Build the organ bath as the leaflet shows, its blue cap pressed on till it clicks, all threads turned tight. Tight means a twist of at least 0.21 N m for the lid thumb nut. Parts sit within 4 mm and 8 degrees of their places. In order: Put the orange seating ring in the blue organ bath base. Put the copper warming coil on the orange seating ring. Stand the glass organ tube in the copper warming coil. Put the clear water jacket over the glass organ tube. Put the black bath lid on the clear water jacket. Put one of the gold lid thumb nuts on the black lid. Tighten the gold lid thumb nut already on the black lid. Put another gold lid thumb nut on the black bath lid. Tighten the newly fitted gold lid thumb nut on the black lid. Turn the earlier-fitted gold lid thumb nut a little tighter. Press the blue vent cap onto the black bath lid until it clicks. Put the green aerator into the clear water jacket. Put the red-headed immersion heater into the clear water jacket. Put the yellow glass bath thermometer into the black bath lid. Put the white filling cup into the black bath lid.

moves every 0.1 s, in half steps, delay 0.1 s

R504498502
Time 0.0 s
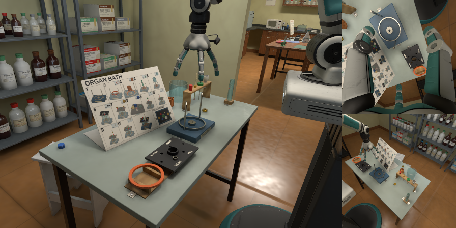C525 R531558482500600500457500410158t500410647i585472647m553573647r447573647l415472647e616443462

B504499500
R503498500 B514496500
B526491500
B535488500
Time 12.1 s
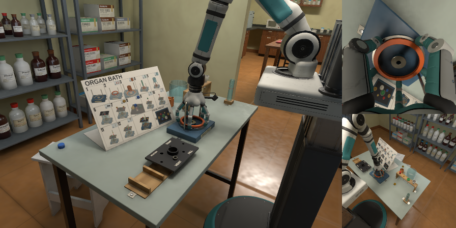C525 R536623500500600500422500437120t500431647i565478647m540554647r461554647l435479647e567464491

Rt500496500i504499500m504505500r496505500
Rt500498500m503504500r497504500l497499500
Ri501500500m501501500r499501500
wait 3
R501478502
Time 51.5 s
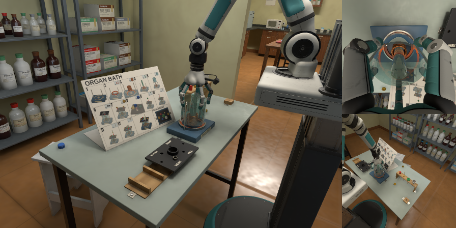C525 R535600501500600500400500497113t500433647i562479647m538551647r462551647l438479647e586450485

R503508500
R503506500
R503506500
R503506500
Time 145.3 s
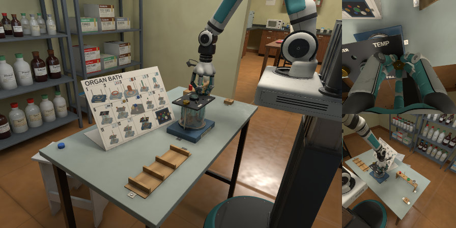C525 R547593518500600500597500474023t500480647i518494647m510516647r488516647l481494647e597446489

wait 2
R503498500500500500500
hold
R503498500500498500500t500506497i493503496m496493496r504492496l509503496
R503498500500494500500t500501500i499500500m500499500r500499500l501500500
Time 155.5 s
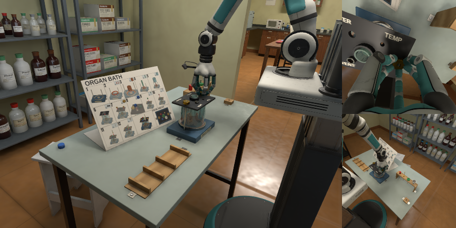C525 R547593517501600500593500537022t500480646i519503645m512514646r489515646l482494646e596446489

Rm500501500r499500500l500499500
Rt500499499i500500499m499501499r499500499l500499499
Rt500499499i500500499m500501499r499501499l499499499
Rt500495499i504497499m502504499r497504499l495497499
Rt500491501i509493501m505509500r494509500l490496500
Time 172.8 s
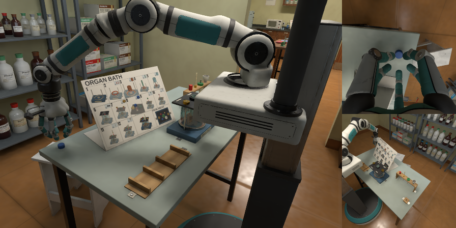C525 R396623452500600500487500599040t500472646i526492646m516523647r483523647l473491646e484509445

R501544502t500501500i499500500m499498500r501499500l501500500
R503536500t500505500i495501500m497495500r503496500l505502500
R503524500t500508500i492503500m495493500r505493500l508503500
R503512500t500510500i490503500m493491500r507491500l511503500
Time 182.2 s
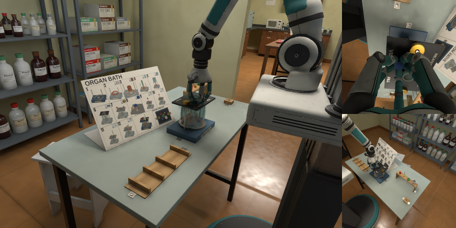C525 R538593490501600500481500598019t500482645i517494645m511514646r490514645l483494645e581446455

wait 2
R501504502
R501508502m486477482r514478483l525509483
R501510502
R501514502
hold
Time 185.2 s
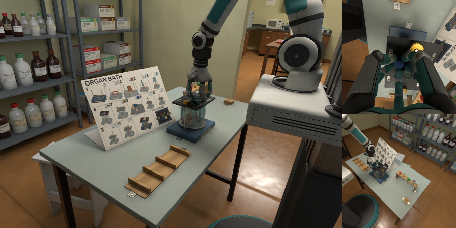C525 R537589490500600500481500598028t500479645i521492645m513519646r486518646l480492646e584444452

R508420531t500499501i501501501m500500501r500501501l500501501
R513426560500504500500t500502502i498502501m499497501r502498501l503502501
R516442584500508500500
R518462600500512500500t500504500i496501500m498496500r503496500
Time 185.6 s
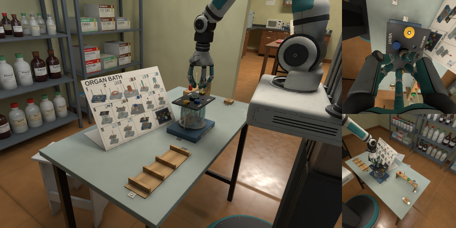C525 R540574502500600500484500599026t500480647i521493647m513518647r487518647l481493647e592442449

R518476608500514500500i497501498m497496498r502497498l504502498
R519486609500516500500t500508496i489503495m493490494r507490494l511504494
R519492609502518499500t500501500i498501500m499499500r501499500l500501500
R519496609502518499500t500503498i496501498m497496498r503496498l505502498
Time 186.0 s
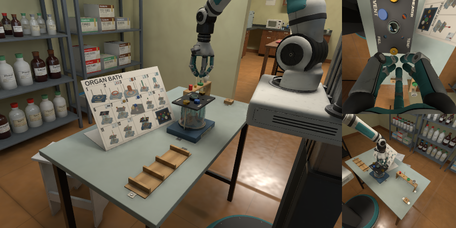C525 R543571525500600500495500600011t500486645i514496644m508511644r492511643l488496644e589445460

R519498609502518499500t500506497i492503496m495493496r505493496l508503496
R521500608500518500500t500497501i503499502m502503502r498503502l497499502
R521502608500516500500r497504503
R521502608502516499500
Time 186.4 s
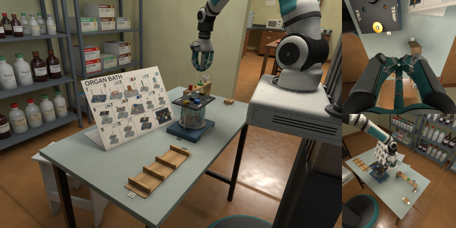C525 R547571548500600499508501600014t500484645i514495645m509512645r491512645l487496645e586452474

R519502609503518500500
R518506608503518500500
R519514607502516499500
R520524604502516499500
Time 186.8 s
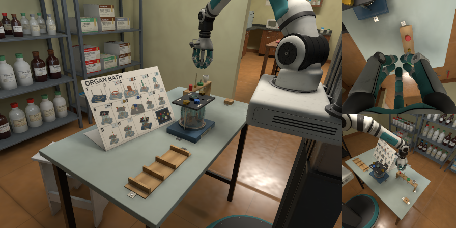C525 R551573572500600499521501598020t500482646i517494646m510514647r490514646l484495647e585462489

R518534598503516500500
R515554583503514500500
R511568563501510502500
R507566537501506502500
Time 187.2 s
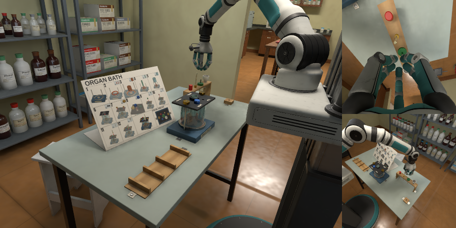C525 R554584591500600499531501595020t500482646i517494646m510514647r490514646l484495647e584478503

R504550512503502500500
R500526497
hold
hold
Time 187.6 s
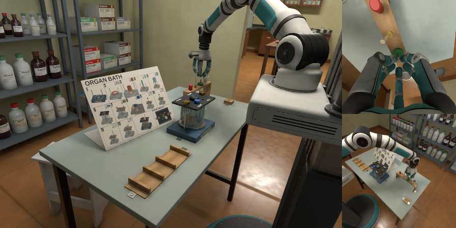C525 R554591592500600500532500595020t500482646i517494646m510515647r490514646l484495647e583482506

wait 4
R499496496
hold
hold
hold
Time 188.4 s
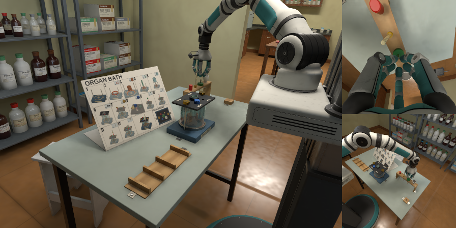C525 R554591592500600500532500595020t500482646i517494646m510515647r490514646l484495647e583482506

R502512496
R502526496
R502536496
R500536497t500501500i499501500m499498500r501499500l502500500
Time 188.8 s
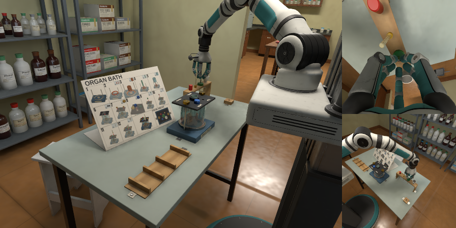C525 R554596592500600500532500595020t500482646i517494646m510515647r490514646l484495647e583484507

R500528497t500504500i496502500m497496500r503496500l505501500
R500520497
Rt500504500i495501500m497495500r503496500l505502500
Rt500504501i495501500m497495500r503496500l505502500
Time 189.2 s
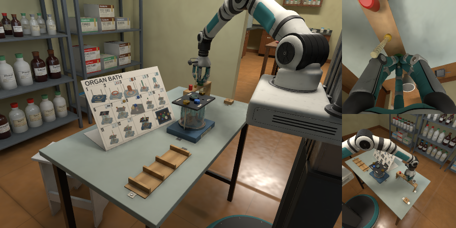C525 R554601592500600500532500595011t500486646i514496647m508511647r492511647l488496647e582487508

Rt500504501i495501500m497495500r503496500l505502500
R502498496t500505500i495502500m496495500r503495500l506502500
Rt500507499i494502499m495493501r504494501l508503501
Rt500507499i492503501r505494501l505501500
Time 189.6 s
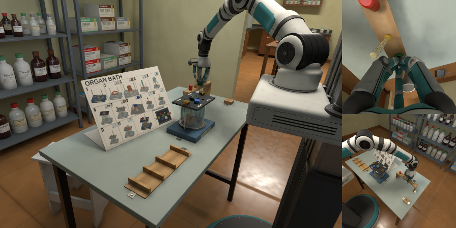C525 R554601592500600500532500595004t500489648i510497648m506508649r494508648l491497649e582487508

Rt500503498i494502498m496495496r504495498l506502496
Rt500506495i490503493m493491490r506492492l512504490
Rt500510493i486505488m490486486r509489488l516505487
Ri486505489l517506488
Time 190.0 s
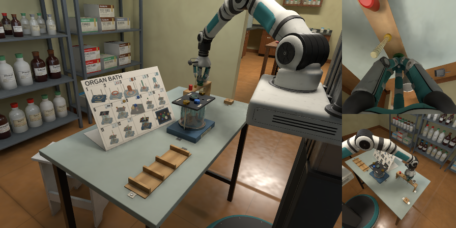C525 R554601592500600500532500595002t500490647i509497648m505507648r495507648l492497648e582487508

R500494497m490487490r507490492l515505490
R500476497t500509495i486504491
R500454497
R500428497
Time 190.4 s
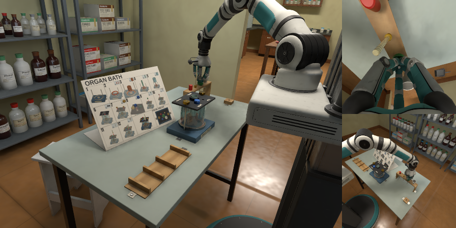C525 R554597592500600500532500595002t500491647i509497647m505507648r494507647l492497648e583484507

R500408497
R502394499
R501390494m490487490r509489491l515506490
R500392480
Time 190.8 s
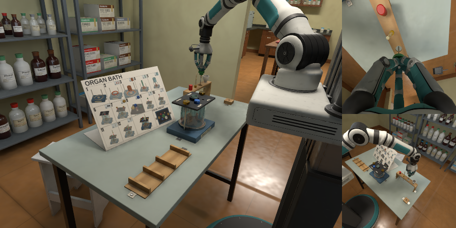C525 R554576592500600500532500595002t500491647i509497647m505507648r495507647l492498648e585475502

R501398460
R501416433
R502434413
R501454398
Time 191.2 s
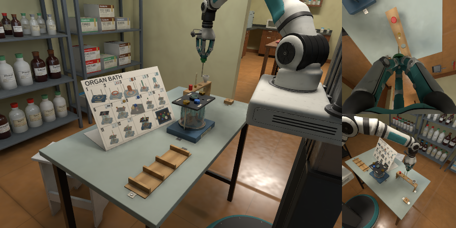C525 R554558579500600501532500595002t500491647i509497647m506507648r494507647l492498648e587461489

R502470393
R499480388
R496482387
R490484389
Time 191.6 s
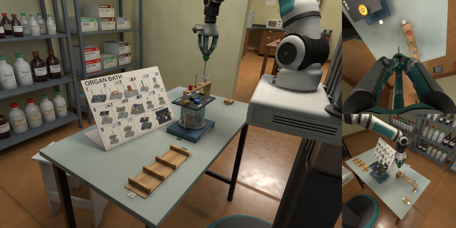C525 R554553556500600501532499595002t500491647i509497647m506507648r494507647l492497648e591449471

R484484391
R478484390
R473484394
R467484396
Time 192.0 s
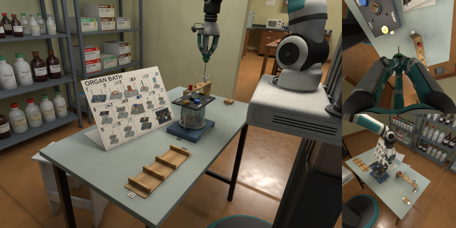C525 R549550533500600501532499595002t500491647i509497647m506507648r494507647l492497648e595442454

R461484397
R460488399
R459498401498502501500
R462518409
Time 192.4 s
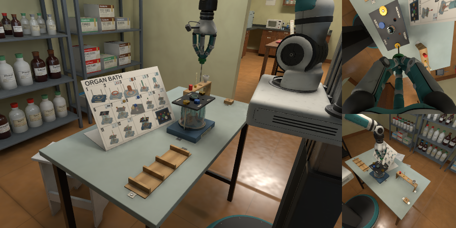C525 R540548511500600501532499595002t500491647i509497647m506507648r495507647l492498648e600440442

R467536423
R479546453
R493544483
R499528498
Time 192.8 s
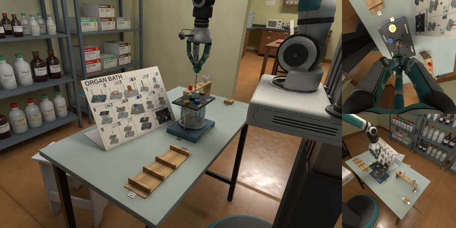C525 R535557500500600501532499595002t500491647i509497647m506507648r495507647l492498648e599440442

hold
R503498500
hold
Rt500508496m488487490l514506491
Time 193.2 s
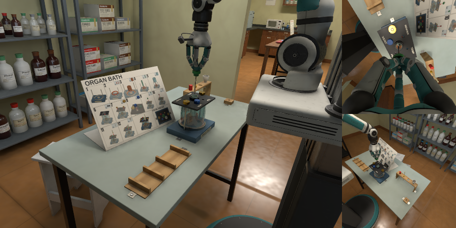C525 R535558500500600500532500595002t500491647i509497647m505507648r495507647l492498648e598440442

hold
R502500503
hold
R502500503
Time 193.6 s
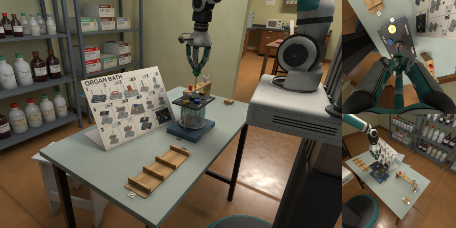C525 R535558501500600500532500595002t500491647i509497647m505507648r495507647l492498648e598440442

hold
hold
hold
R503518500
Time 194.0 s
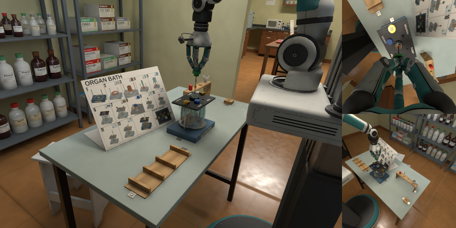C525 R535558501500600500532500595002t500491647i509497647m505507648r495507647l492498648e598440443

R503538500
R503552500
R503556500m489487489r509488491
R503560500
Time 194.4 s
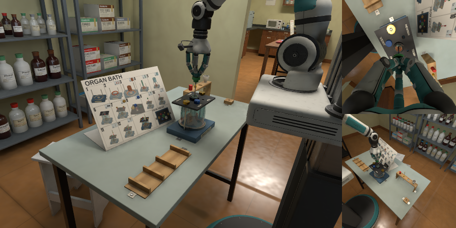C525 R536568501500600500532500595002t500491647i509497647m505507648r495507647l492498648e593441447

R503558500
R503550500
R503538500
R503522500
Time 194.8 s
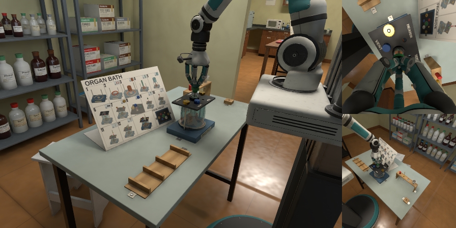C525 R536580501500600500532500595002t500491647i509497647m505507648r495507647l492498648e587443453

hold
hold
hold
R502498499
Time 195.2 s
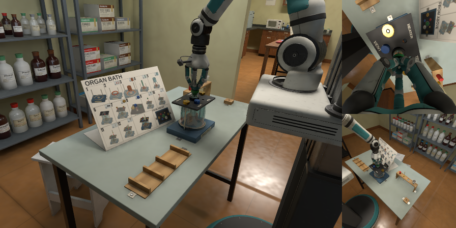C525 R536581501500600500532500595002t500491647i509497647m505507648r495507647l492498648e587444453

hold
R502498499
hold
R502498499
Rr508487491
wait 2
R503502500
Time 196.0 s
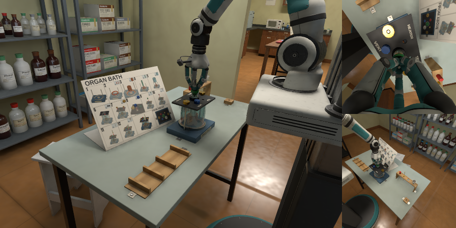C525 R536581501500600500532500595001t500491647i509497647m505507648r495507647l492498648e587444453

R503504500
R503506500
R503508500
R502508499
